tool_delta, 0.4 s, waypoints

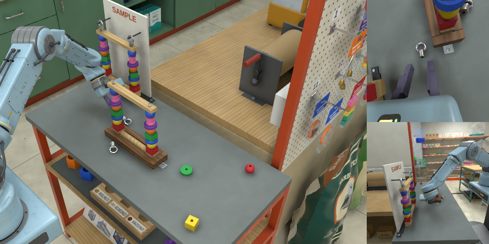R -244 910 1147, 48 74 -47, -70 1 -71, 30. Camera 963, 1 65 76, 100 -2 0

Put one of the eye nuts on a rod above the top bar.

R492494539498500502500
